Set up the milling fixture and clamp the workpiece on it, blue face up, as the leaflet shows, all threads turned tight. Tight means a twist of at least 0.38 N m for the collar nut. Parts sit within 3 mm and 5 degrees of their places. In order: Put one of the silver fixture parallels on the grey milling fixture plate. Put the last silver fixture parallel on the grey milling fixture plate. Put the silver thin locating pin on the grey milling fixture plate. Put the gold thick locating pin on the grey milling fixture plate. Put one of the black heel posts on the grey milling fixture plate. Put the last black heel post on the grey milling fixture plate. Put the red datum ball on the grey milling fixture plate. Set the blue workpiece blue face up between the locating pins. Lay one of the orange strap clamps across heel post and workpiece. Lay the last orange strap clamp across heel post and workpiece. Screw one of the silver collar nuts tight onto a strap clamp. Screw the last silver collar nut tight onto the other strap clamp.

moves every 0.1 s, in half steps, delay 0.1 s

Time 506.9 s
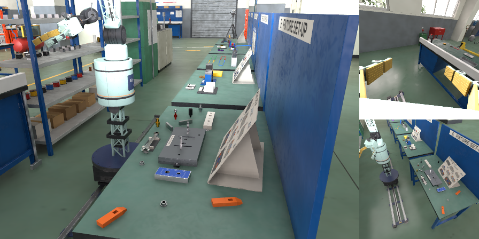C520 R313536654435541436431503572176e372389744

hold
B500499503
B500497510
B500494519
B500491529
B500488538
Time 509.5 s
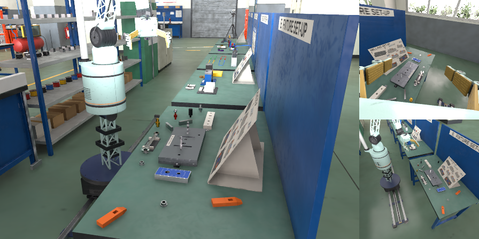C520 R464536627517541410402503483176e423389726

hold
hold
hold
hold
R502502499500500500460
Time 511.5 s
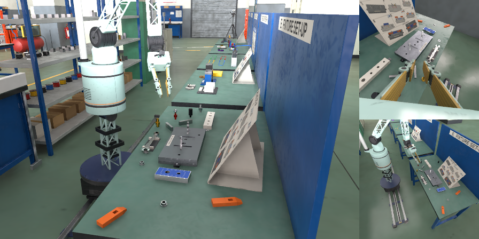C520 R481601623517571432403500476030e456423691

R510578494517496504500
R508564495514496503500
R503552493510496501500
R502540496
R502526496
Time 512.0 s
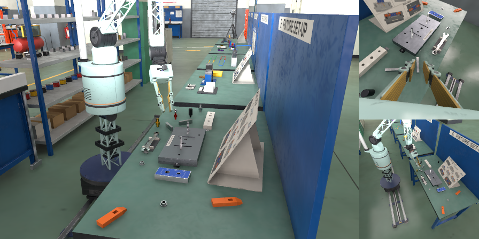C520 R483617621516577439404500473030e460433682

R500514500
hold
hold
hold
R502510496500500500497
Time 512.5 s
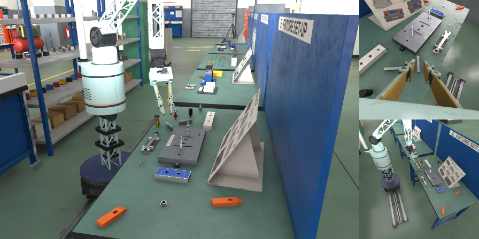C520 R483619621517578439404500473030e461436680

R505520492
R507530488
R506534487
R505534485
R504532488
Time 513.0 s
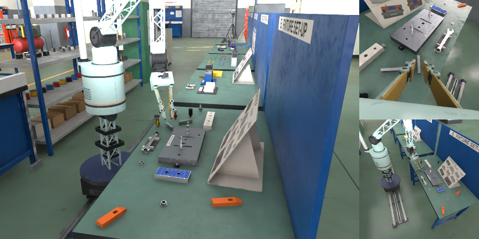C520 R485627618517578439404500473027e464444675

R503526491
R503522491
R502516492
R501512494
hold
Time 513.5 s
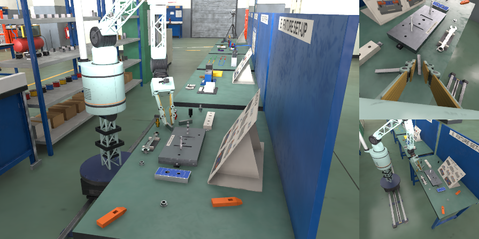C520 R485633615517578439404500473027e466449672

hold
R500500500
hold
R500500500500500500482
hold
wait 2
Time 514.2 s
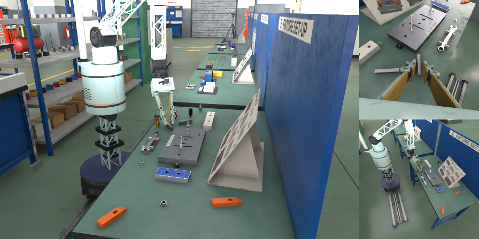C520 R485633615517578439404500473012e466450672

hold
hold
R500498500
R500486500
R501472497501498502500
R502456489502494506500
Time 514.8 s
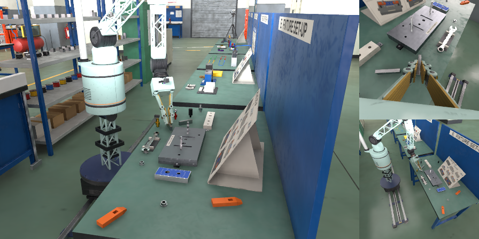C520 R485630615517578439404500472011e464447673

R504450476503488512500
R509452451508482516500
R512460430512478519500
R515472419514476517500
R516480421513476513500
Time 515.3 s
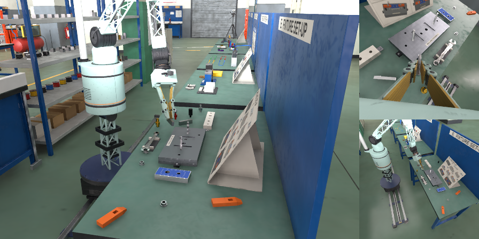C520 R488619601514585449411488456011e452436673

R513488428510476508500
R511492436508476502500
R512494440507478500500
R512496438507476500500
R514496434508474497500
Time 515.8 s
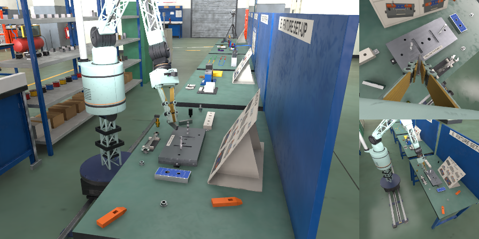C520 R491618583520590462424490436011e443438663

R513494432507472496500
R519490433505472492500
R521490437503474491500
R519492433501472487500
R517496430502468485500
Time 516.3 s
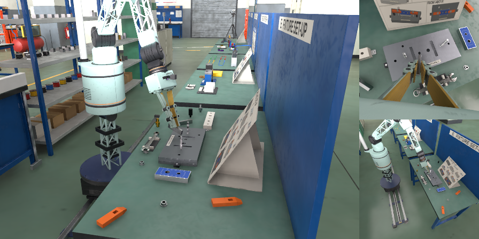C520 R494618569531591473440497420011e436444654

R515498431498468482500
R513500435496468479500
R514502441493470478500
R510504441491472479500
R509508451491476479500
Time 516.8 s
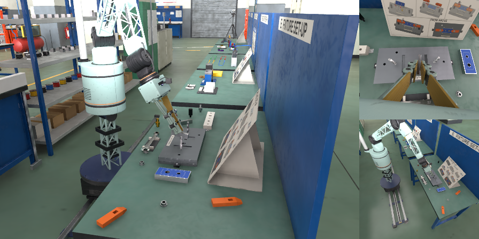C520 R498618550552584485469502405011e424461637

R506508461491480482500
R505512471491488487500
R504520481494494490500
R503526491
R501526497498500497500
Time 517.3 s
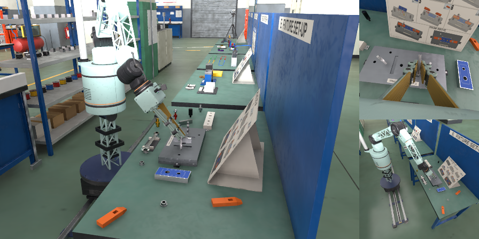C520 R500622543561578488480500402011e420471630

R498516501
hold
hold
hold
hold
hold
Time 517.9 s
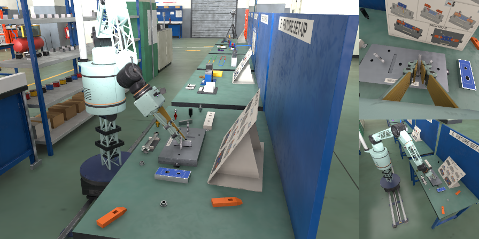C520 R500624543562578487480500402011e420473630

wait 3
R500502500
R500506500
R500506500
R500504500
R500504500
R500506500
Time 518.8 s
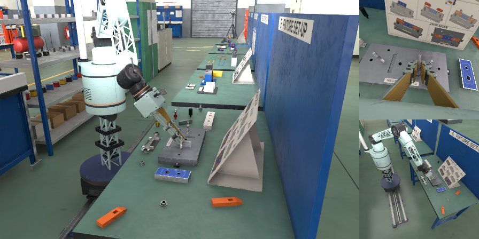C520 R500626543562578487480500402011e421474629

R500508500
R500506500
hold
hold
hold
R500502500500502500509
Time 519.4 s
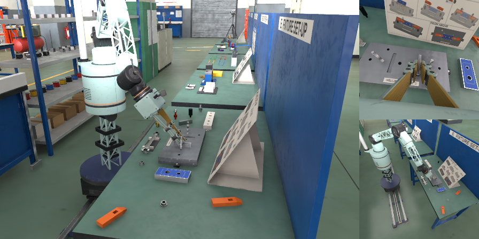C520 R500627543562578487480500402011e421474629

hold
hold
hold
hold
R500500500
R498492501
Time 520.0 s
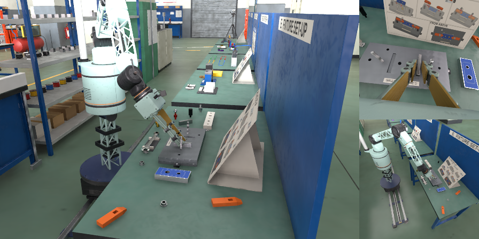C520 R500627543561578487479500402021e421474629

R494474502
R492462517500496500500
R493464545500490500500
R496472571501484502500
R497482592503478501500
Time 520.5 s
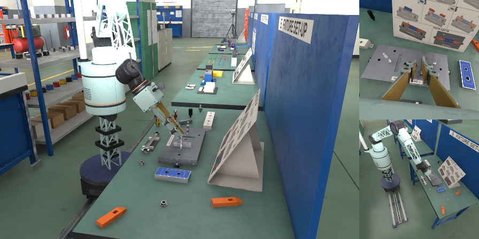C520 R498619552562578490485499401021e419464633

R499492603503474501500
R501498606503472501500
R504498609504470502500
R504500607506470501500
R504500607506472501500
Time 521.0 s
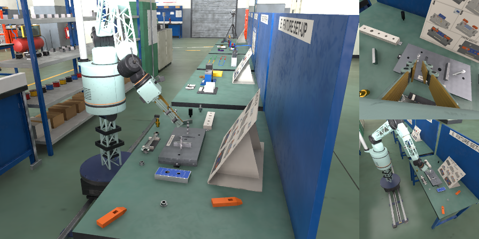C520 R498618580563578504509498400021e421455639

R504502607506472501500
R504500607504470502500
R504504607504470502500
R505504604506472501500
R504506592504476500500
